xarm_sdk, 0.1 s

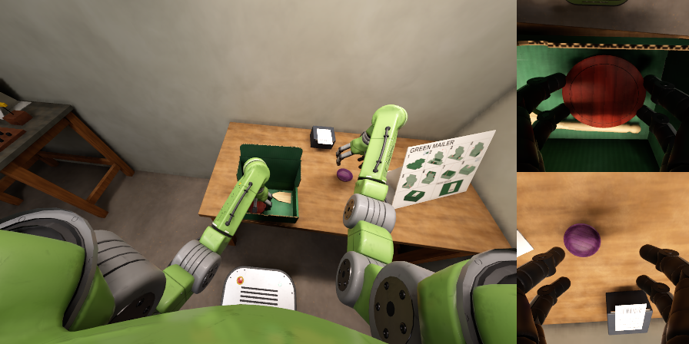R 600 -349 164, 12 2 -99, 7 100 3, 75, tips 18 -46 147, 18 45 147, -18 45 147, -18 -45 147. L 418 42 44, -1 1 -100, 0 100 1, 76, tips 19 47 147, 18 -44 146, -18 -44 146, -18 46 146. Base. Camera 104 5 761, 56 5 -83, 9 -100 0
right.set_servo_cartesian([600.0, -348.9, 164.1, 178.3, 7.0, 175.6])
right.set_gripper_position(509)
right.move_thumb(18.3, -46.0, 146.9)
right.move_index(18.4, 45.5, 147.2)
right.move_middle(-18.4, 45.4, 147.1)
right.move_ring(-18.4, -45.4, 146.8)
left.set_servo_cartesian([417.7, 42.0, 44.2, 179.7, -0.5, 179.9])
left.set_gripper_position(511)
left.move_thumb(18.5, 47.5, 146.8)
left.move_index(18.4, -44.3, 146.4)
left.move_middle(-18.4, -43.5, 146.5)
left.move_ring(-18.4, 45.6, 146.4)
base.move(0.0, 0.0, 0.0)

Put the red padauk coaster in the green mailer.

right.set_servo_cartesian([612.1, -367.4, 149.9, 179.3, 3.8, 176.7])
right.set_gripper_position(569)
right.move_thumb(18.3, -50.1, 146.9)
right.move_index(18.4, 50.2, 147.1)
right.move_middle(-18.4, 50.2, 147.0)
right.move_ring(-18.4, -50.1, 146.8)
left.set_servo_cartesian([417.8, 41.6, 22.4, 179.8, -0.1, 179.8])
left.set_gripper_position(410)
left.move_thumb(18.3, 34.3, 146.1)
left.move_index(19.4, -21.3, 143.4)
left.move_middle(-17.4, -20.6, 143.5)
left.move_ring(-17.4, 18.6, 142.4)
base.move(0.2, -0.1, 0.0)
